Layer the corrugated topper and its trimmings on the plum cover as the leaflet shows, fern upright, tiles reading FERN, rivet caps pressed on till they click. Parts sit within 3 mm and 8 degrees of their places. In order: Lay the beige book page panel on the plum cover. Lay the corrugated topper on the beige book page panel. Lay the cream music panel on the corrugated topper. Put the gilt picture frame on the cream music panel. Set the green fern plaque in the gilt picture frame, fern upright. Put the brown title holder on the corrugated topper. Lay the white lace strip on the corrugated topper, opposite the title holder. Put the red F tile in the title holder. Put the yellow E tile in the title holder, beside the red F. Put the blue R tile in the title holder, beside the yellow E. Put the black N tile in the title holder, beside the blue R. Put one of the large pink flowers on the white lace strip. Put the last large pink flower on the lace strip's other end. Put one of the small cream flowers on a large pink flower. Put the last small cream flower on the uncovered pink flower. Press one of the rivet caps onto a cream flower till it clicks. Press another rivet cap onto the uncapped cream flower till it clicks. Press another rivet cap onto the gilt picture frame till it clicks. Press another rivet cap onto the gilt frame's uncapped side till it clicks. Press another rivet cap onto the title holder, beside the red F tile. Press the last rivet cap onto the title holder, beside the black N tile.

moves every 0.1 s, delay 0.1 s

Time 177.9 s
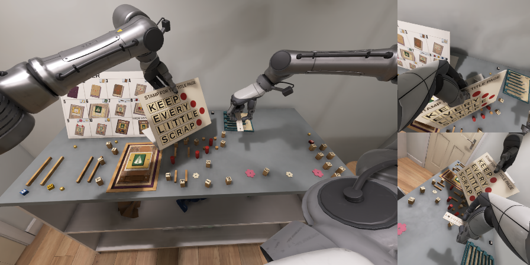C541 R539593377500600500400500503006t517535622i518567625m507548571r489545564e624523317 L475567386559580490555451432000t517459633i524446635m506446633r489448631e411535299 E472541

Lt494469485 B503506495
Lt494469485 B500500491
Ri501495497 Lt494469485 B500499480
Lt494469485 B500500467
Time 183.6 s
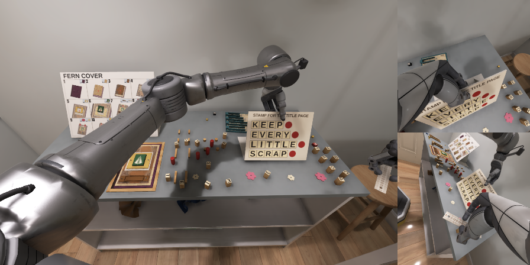C541 R626593314500600500427500569006t517535622i518567624m507548571r489545564e650523213 L579591379539580454497451413000t517459633i524446635m506446633r489448631e476551343 E514541

Lt494468485
Lt494468484
Lt494468484
Lt494468484
L499500499t496483494i498510495m500503498r500504498
Lt500500501i500500501m500500501r500500501
Lt500501500i500499500m500499500r500499500
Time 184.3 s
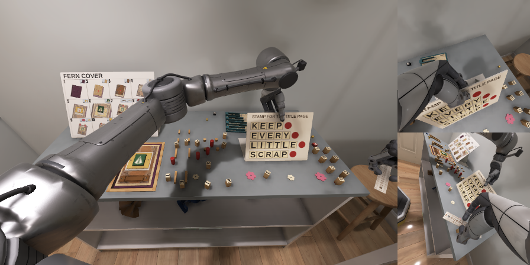C541 R626593314500600500427500569006t517535622i518567624m507548571r489545564e650523213 L579592380540580454497451413000t517461634i525446635m506446633r488448631e476551343 E514541

Li500499500m500499500
Lt500500499i500497500m500499499r500499499
Li500497499m500498500r500498500
Lt500503499i500496497m500494500r500494500
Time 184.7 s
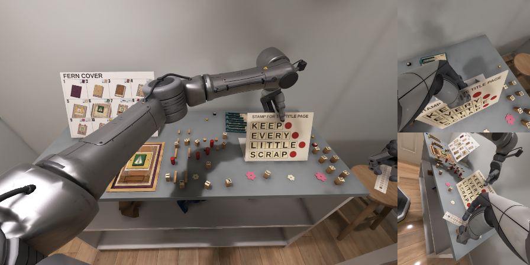C541 R626593314500600500427500569006t517535622i518567624m507548571r489545564e650523213 L579592380539580454497451413001t516463634i524446636m506445633r488446631e476551343 E514541

Lt499507500i500488498m500489502r500491500
Lt498511500i501481500m500486502r500487500
Lt498511501i501482502m500486502r500484500
L498499499t498510501i500487502m500487501r500489500
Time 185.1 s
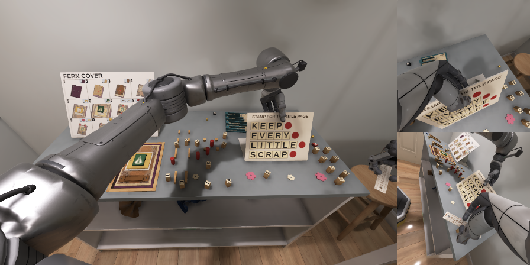C541 R626593314500600500427500569006t517535622i518567624m507548571r489545564e650523213 L579592380539580454497451413029t515474634i525428634m506429635r488431631e476551343 E514541

Lt499507500i500492501m500490500r500488500
Lt499503500r500492500
hold
hold
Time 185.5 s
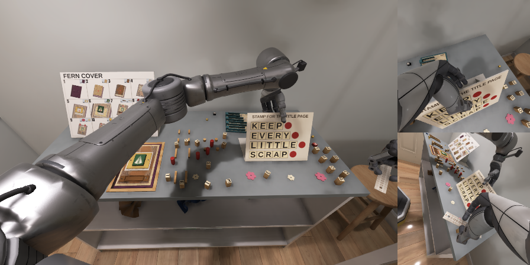C541 R626593314500600500427500569006t517535622i518567624m507548571r489545564e650523213 L579592380539580454497451413043t514480634i525420635m506420635r488420631e476551343 E514541

Lt500499500
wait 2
L499496501
L499491503
Re501502504 L499485506e509487497
L499479510
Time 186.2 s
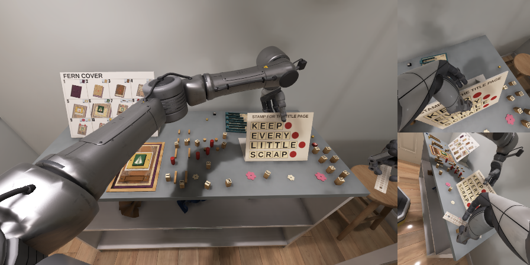C541 R626593314500600500427500569006t517535622i518567624m507548571r489545564e650523213 L579591381539580454497451413043t514479634i525420635m506419635r488419631e477550343 E514541

L498474513
L498471514
L493473511
L483478504
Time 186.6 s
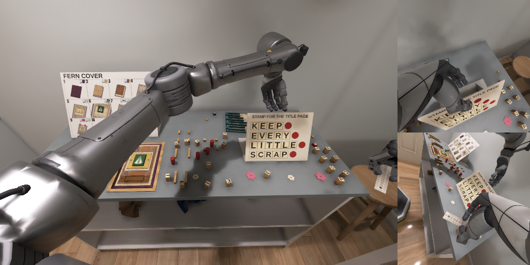C541 R626593314500600500427500569006t517535622i518567624m507548571r489545564e650523213 L579581386539580454497451413043t514479634i525420635m506419635r488419631e480543341 E514541

L467485499
L450492496501500501500
L438496495502500502500e438503515
L433498494503501503500e436502511
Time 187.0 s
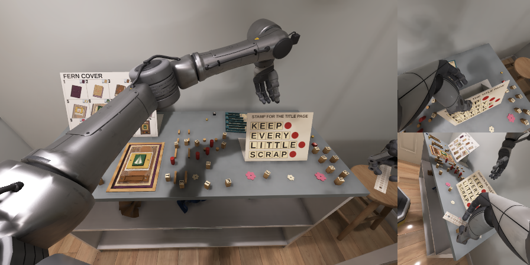C541 R626593314500600500427500569006t517535622i518567624m507548571r489545564e650523213 L564575387539581456498453412043t514479634i525420635m506419635r488419631e460542347 E514541

L431499493504501504500e436502506
L432499493504501505500e439501501
L431499493505501505500e441498497
L431499493506502505500
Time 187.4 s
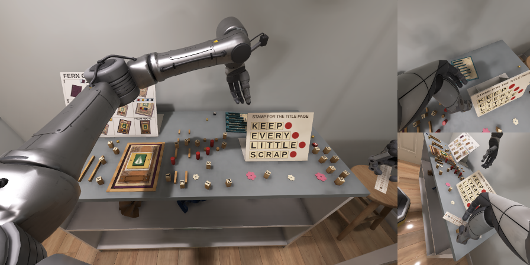C541 R626593314500600500427500569006t517535622i518567624m507548571r489545564e650524213 L536575384534586462500459409043t514479634i525420635m506419635r488419631e433542348 E514541

L431500493506502506500
L432498494506501507500
Rt500504499 L432499493506501507500
L432499493506501506500
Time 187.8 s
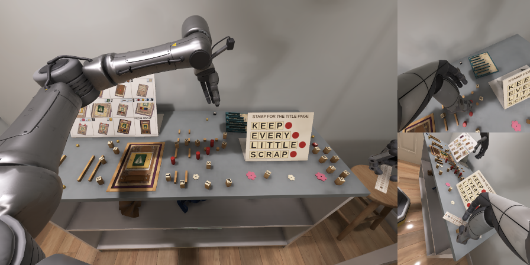C541 R626592314500600500427500569006t517535622i518567624m507548571r489545564e650523213 L511574382528591469502468405043t514479634i525420635m506419635r488419631e414541343 E514541

L431499493507501506500
L431500493507501507500e449492470
L432500493507501507500e451489466
L432499494506501507500
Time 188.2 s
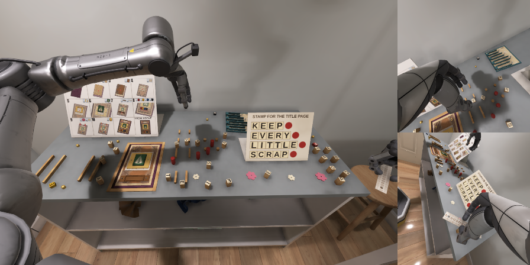C541 R626593314500600500427500569006t517535622i518566624m507548571r489545564e651523213 L483574380520596479503478403043t514479634i525420635m506419635r488419631e392538332 E514541

L432500493506501507500
L433499493507501506500
L432499493506501506500
L433499493506501505500
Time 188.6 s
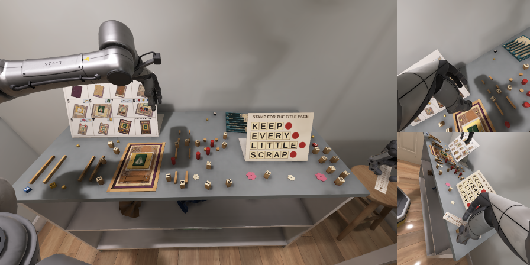C541 R627593314500600500427500569006t517535622i518566624m507548571r489545564e651524214 L452575377509599490503490401043t514479634i525420635m506419635r488419631e368533308 E514541

L433499494506501505500
L433500494505500505500
L433500493504500504500
L434500493503500503500
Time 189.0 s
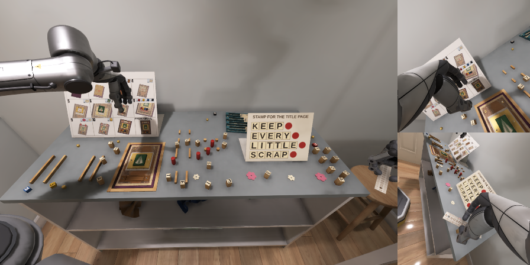C541 R627593314500600500427500569006t517535622i518566624m507548571r489545564e651524214 L427575376503600497503497400043t514479634i525420635m506419635r488419631e359526290 E514541

L441503494502500502500
L454509496
L471510498
L487505499
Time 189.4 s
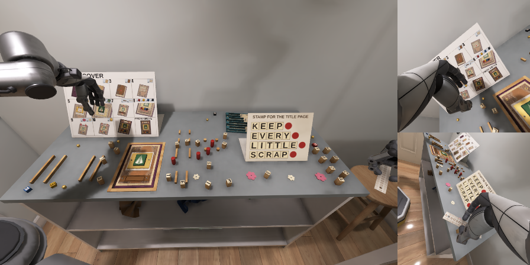C541 R627593314500600500427500569006t517535622i518566624m507548571r489545564e651524214 L403577374500600500502500400043t514479634i525420635m506419635r488419631e357516272 E514541

L497501499
hold
hold
hold
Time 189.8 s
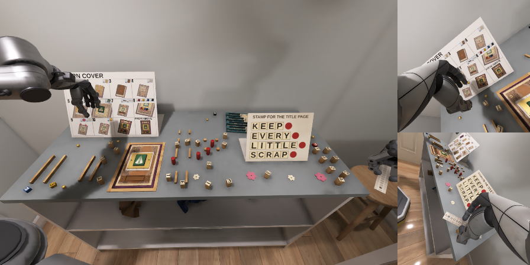C541 R627593314500600500427500569006t517535622i518566624m507548571r489545564e651524214 L399578373500600500503500400043t514479634i525420635m506419635r488419631e357515270 E514541

hold
L501500499
hold
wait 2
B498502505
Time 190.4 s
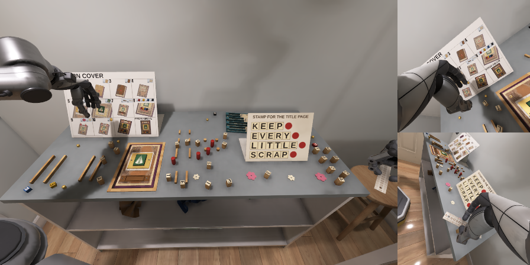C541 R627593314500600500427500569006t517535622i518566624m507548571r489545564e651524214 L400579373500600500503500400043t514479634i525420635m506419635r488419631e357515270 E514541

B492507518
B484513536
L496500497 B478518551
B474521560
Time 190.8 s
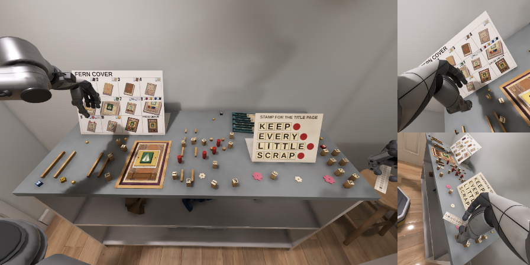C541 R626594314499600500427500569006t517535622i518566624m507548571r489545564e649523213 L399578373499600500503500400043t514479634i525420635m506419635r488419631e355515269 E514541

B473521561
B476519554
B482514540
B491508522
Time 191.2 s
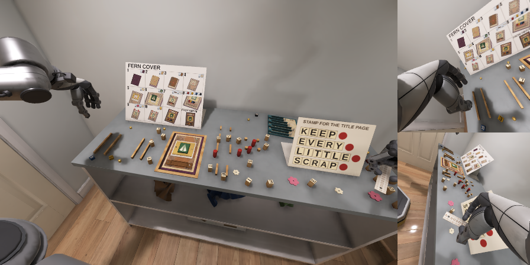C541 R627592314500600500427500569006t517535622i518566624m507548571r489545564e652524214 L400579373501600500503500400043t514479634i525420635m506419635r488419631e358515270 E514541

hold
hold
hold
hold
